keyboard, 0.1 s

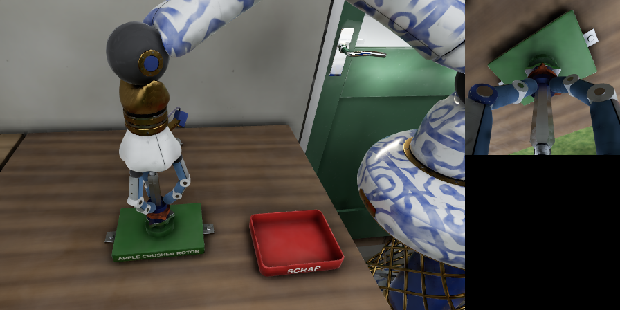R -111 381 365, -1 100 0, 61 0 -79, 19, tips 0 -16 144, 16 9 145, -16 9 145. Base. Camera 478, 3 61 79, 100 -6 0

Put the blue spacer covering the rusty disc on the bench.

> r2 x15 index -1 -1 -1 middle 1 0 0
